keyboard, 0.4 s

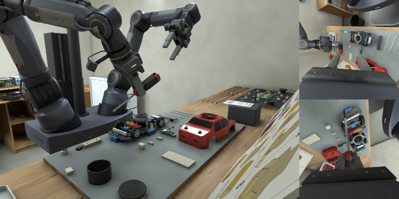R -35 113 605, 34 86 38, -52 -17 84, 26. L 79 -9 786, -47 71 -53, 47 71 53, 56. Base. Camera 298, 0 23 97, 100 1 0

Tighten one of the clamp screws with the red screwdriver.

R> a2 r23 w42 q13 l14 x26 L> a47 f12 s54
